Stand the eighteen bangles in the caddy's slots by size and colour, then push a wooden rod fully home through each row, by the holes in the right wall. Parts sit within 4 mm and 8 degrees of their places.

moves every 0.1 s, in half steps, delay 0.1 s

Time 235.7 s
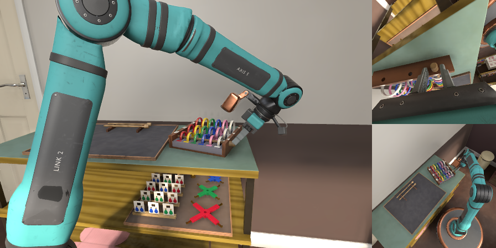C515 R545562427446579528454500411029

R532376488
R504378509
R469394534500498500500
R430430559500496500500
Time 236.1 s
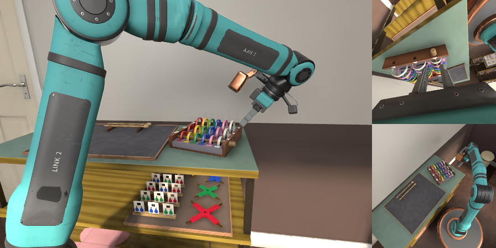C515 R549544426445579527455500411029

R404466575
R390498581502496499500
R385514581503496501500
R383520580503494501500
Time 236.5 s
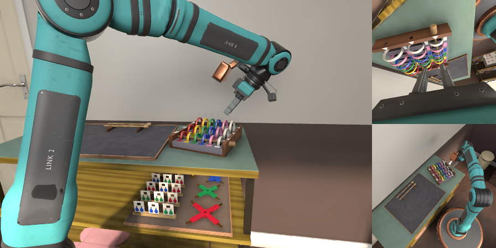C515 R535538438445579526457500410029

R384522582501494502500
R384524582500494500500
R384524582500492500500
R384522582502492499500
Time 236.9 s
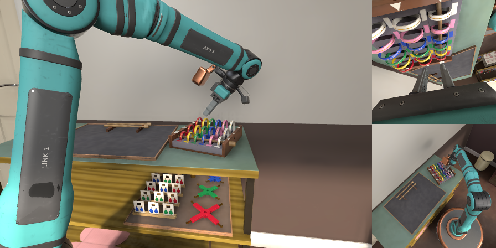C515 R517542451444579524460499409029

R384522582503492501500
R385522584503492501500
R384524582501490502500
R384522582500488500500
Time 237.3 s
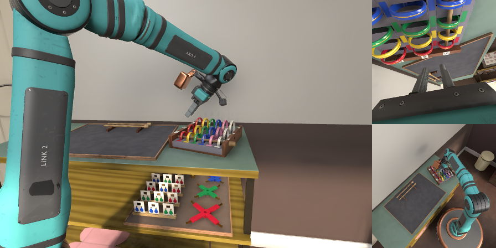C515 R499546465443579522464500407029

R385522584500488500500
R383522585503488501500
R383524585503488501500
R384524582503488501500
